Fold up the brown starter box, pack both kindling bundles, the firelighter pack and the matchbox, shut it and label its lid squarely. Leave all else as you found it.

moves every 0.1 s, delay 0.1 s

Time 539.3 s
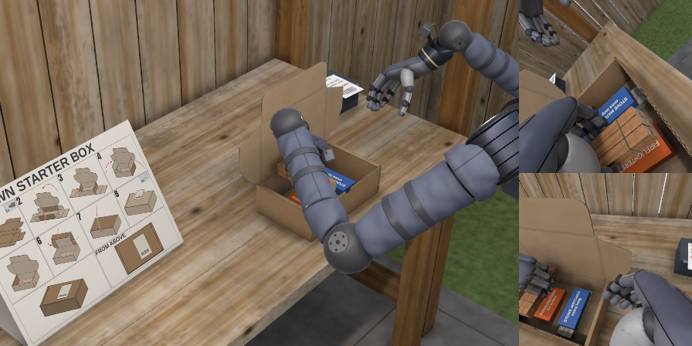C535 R573744663468575442427520566068t515505625i521589625m504588626r487589622l473589609e675747682 L526773630487598512433500426038t514481625i521429626m504429626r488429622l473432610e539746539

R500497508488513497500 L500528500t501486497i499507498
R500497507488514497500 L500522500
R500496507489514496500 L501516499
R500496507489513496500 L501509500
R500496507488513497500 L500503500
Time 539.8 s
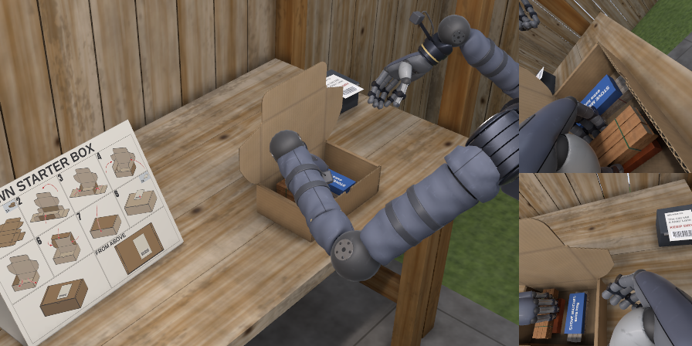C535 R573742667457563436448541575068t515505625i521589625m504588626r487589622l473589609e673749680 L526785630487598512433500426038t515481624i520429625m504429626r488429622l473432610e543750538

R500497507488513497500
R500497508489513497500
R500497507489513496500
R500496507488513496500
R500496507488513497500
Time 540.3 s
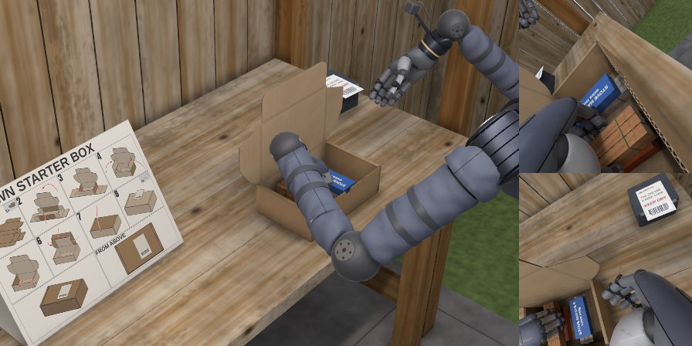C535 R572739671444552435470560574068t515505625i521589625m504588626r487589622l473589609e670750678 L526785630487598512433500426038t515481624i520429625m504429626r488429622l473432610e543750538

R500496507489513497500
R500496507489514496500
R500496506489514496500
R500498505491510497500
R500499502
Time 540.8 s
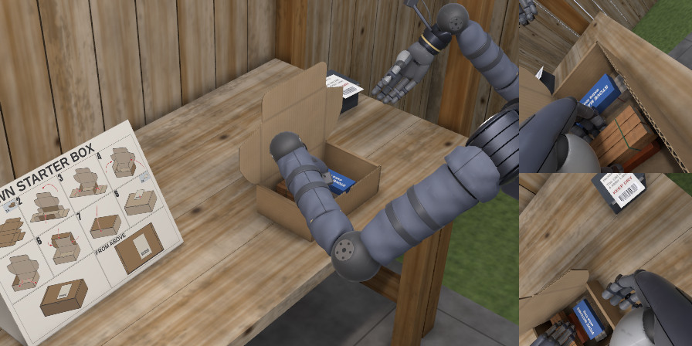C535 R571737675431543441493576564068t515505625i521589625m504588626r487589622l473589609e667750677 L526785630487598512433500426038t515481624i520429625m504429626r488429622l473432610e543750538

R500499500499501500500
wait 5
R500500499
hold
hold
hold
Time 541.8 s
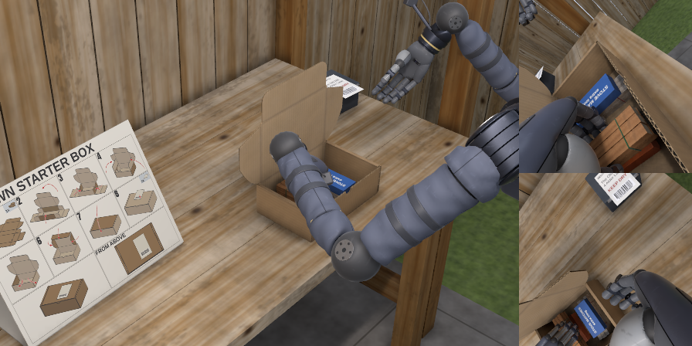C535 R571737675430542442494578562068t515505625i521589625m504588626r487589622l473589609e666750677 L526785630487598512433500426038t515481624i520429625m504429626r488429622l473432610e543750538

L500498500t500493499i500504499m500502499r500501500
L500493500t500499500i500501500m500501500r500501500
L500483500t500501500i500498500m500498500r500498500l500498500
L500473500t500503500i500497500m500497500r500497500l500497500
L500462499t500503500i500496500m500496500r500495500l500495500
L500456496499498499500t500507500i500492500m500491500r500490500l500488500e490489504
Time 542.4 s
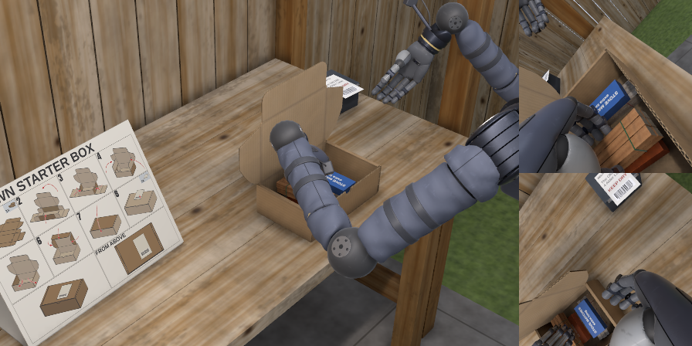C535 R571737675430542442494578562068t515505625i521589625m504588626r487589622l473589609e666750677 L526776630487598512433500426042t515484624i520426625m504426626r488427622l473430610e541748538

L500460489498493495500i500491500m500491500r500490500l501487500
L500469481497488491500
L499479476497486490500l500494499
L499486475497485489500
L499489475497485489500i501500500
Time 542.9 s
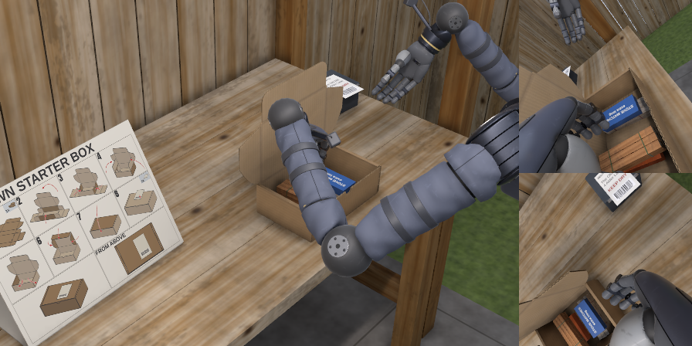C535 R571737675430541442494578562068t515505625i521589625m504588626r487589622l473589609e666750677 L527759621498600507448505415058t515490624i520417625m504417626r488416622l473415609e538743534

L499490475497485489500
L499490477496485489500
L498490480496484489500
L496491483497484489500
L495492486497485489500
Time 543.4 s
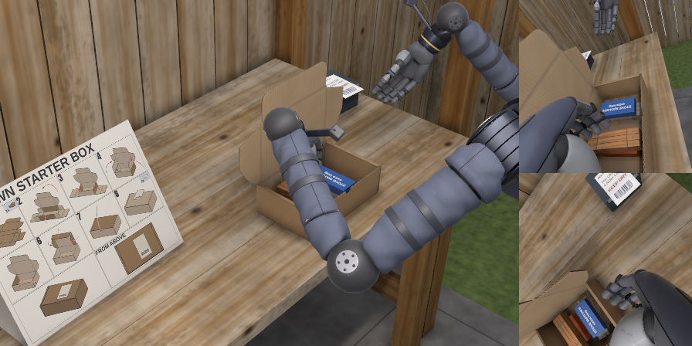C535 R571737675430541442494578562068t515505625i521589625m504588626r487589622l473589609e666750677 L526753609517598503477507403059t515490624i521417625m504417626r488416622l473414609e539741521

L495493489497485489500
L494494490497485490500
L494495492496485490500
L493495494496485489500
L492495495497485489500
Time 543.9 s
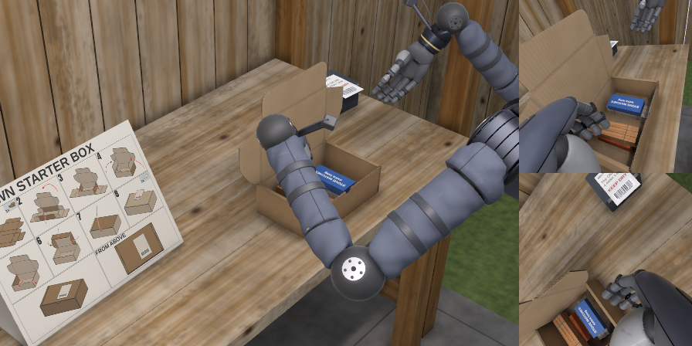C535 R571737675430542442494578562068t515505625i521589625m504588626r487589622l473589609e666750677 L524750603536593505507502400059t515490624i521417625m504417626r488416622l473414609e540740514

L492495496497485490500
L492496496497485490500
L492496497497485489500
L492496498497485489500
L491496498497485490500
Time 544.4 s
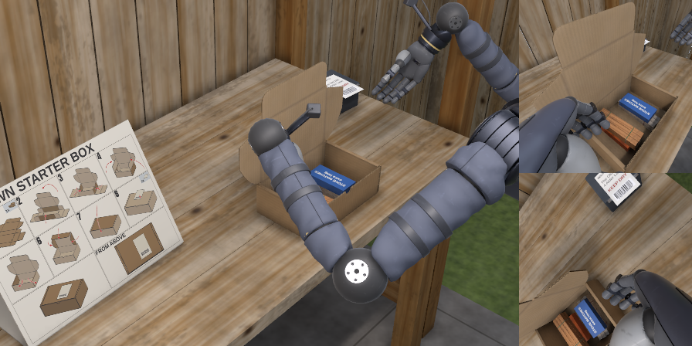C535 R571737675430542442494578562068t515505625i521589625m504588626r487589622l473589609e666750677 L520747602552585513535493407059t515490624i521417625m504417626r488416622l473414609e541738512

L491496498497485490500
L492497498497485489500e501501499
L492497499497485489500e501502500
L492497499496485490500
L492496498496485490500
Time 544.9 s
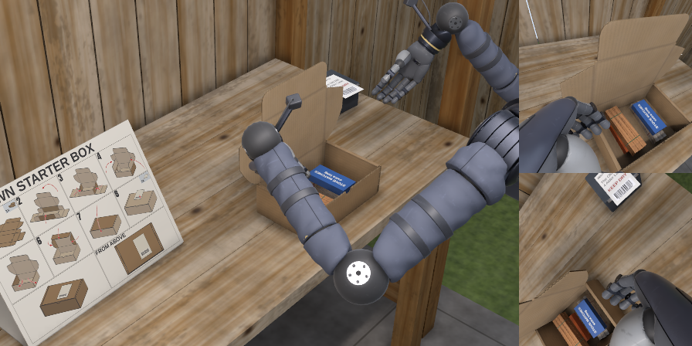C535 R571737675430542442494578562068t515505625i521589625m504588626r487589622l473589609e666751677 L516745601562574525557478421059t515490624i521417625m504417626r488416622l473414609e541738511

L492496498497485489500
L493497498497485489500
L493497498497484490500
L492496498497484490500
L492496498497485490500
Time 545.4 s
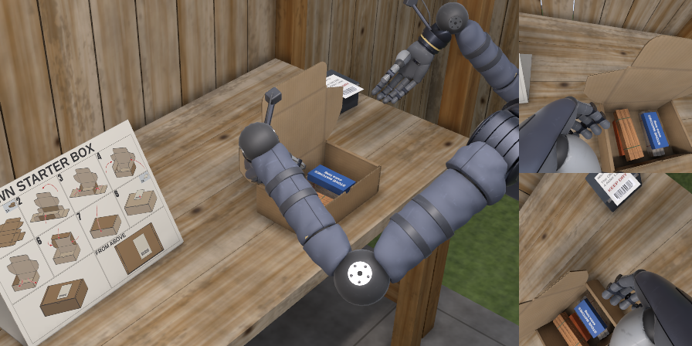C535 R571737675430542442494578562068t515505625i521589625m504588626r487589622l473589609e666750677 L512742601566563540572461443059t515490624i521417625m504417626r488416622l473414609e541737509

L493496498497485489500
L493497498497485489500
L493497498497485490500
L493496498497485490500
L493496498497485489500
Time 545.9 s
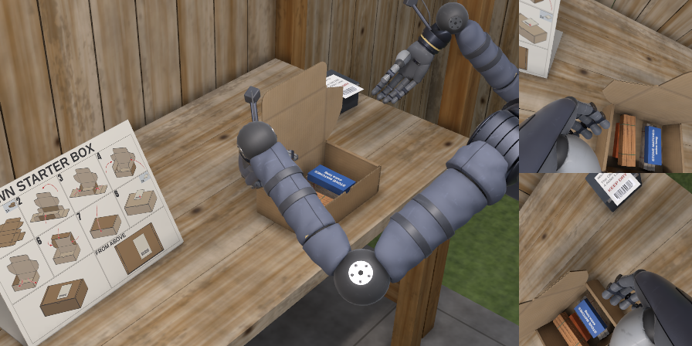C535 R571737675430542442494578562068t515505625i521589625m504588626r487589622l473589609e666750677 L507740600564553556575443467059t515490624i521417625m504417626r488416622l473414609e541735507

L493496498497485489500
L493496498497485490500
L494496498496485490500
L494496498496485489500
L494496499497486490500
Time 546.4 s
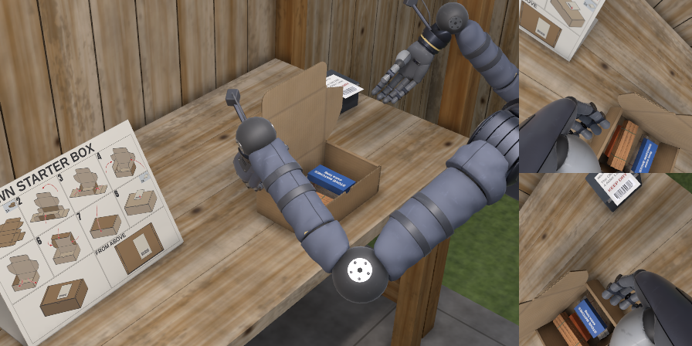C535 R571737675430542442494578562068t515505625i521589625m504588626r487589622l473589609e666750677 L503738600555545570568427492059t515490624i521417625m504417626r488416622l473414609e540733506

L496498499499491494500
hold
L501500500
hold
Li500499500
Lt516491501i500490499m500495501r500499500
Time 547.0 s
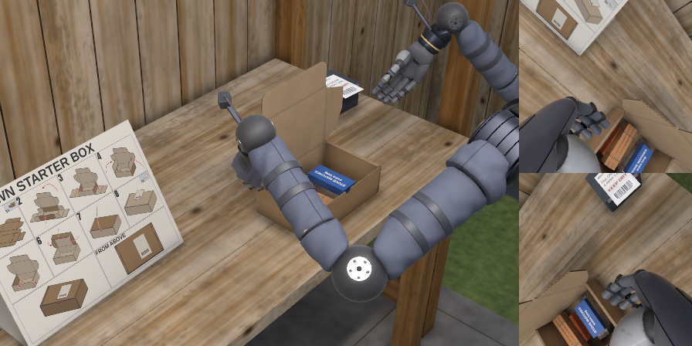C535 R571737675430542442494578562068t515505625i521589625m504588626r487589622l473589609e666750677 L502737600550542576563422501059t515490624i521417625m504417626r488416622l473414609e540732506

Lt541471494i502471494m500484501r499489500l499497500
Lt553447478i504451481m500459497r498468496l495488496
Lt538431461i505453475m501445484r496450484l491474486
Lt499429453i503473482m501454481r496456480l490472482
Lt485453467i501490491r498476485l492477482
